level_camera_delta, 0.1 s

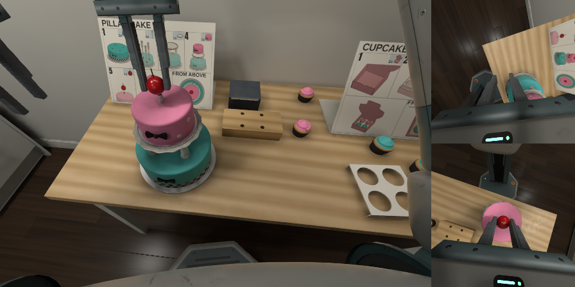R -124 243 329, 3 94 -34, -100 0 -8, 35. L -359 241 277, 0 100 0, 26 0 97, 34. Camera 540, 0 81 59, 100 0 0

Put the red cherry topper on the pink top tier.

R500517500500500500490 L500500500500500500500
